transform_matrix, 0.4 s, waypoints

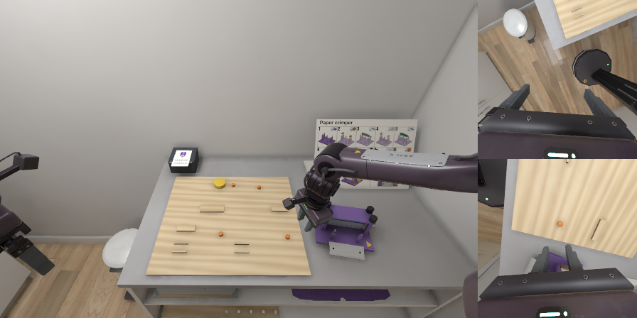R 474 -370 109, 10 -1 -100, 99 4 10, 32. L 453 270 351, 0 0 -100, -71 -70 0, 110. Base. Camera 138 -28 737, 73 -25 -64, -32 -95 0
right matrix: -0.043 0.994 0.096 0.474 0.999 0.044 -0.011 -0.370 -0.015 0.095 -0.995 0.109; gripper: 0.032
left matrix: 0.699 -0.715 -0.005 0.453 -0.715 -0.699 -0.001 0.270 -0.002 0.004 -1.000 0.351; gripper: 0.110
base: 0.000 0.000 0.000

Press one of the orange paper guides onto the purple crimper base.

right matrix: -0.189 0.982 -0.001 0.493 0.982 0.189 -0.001 -0.332 0.000 -0.001 -1.000 0.053
left matrix: 0.701 -0.713 -0.005 0.453 -0.713 -0.701 0.000 0.271 -0.003 0.003 -1.000 0.351
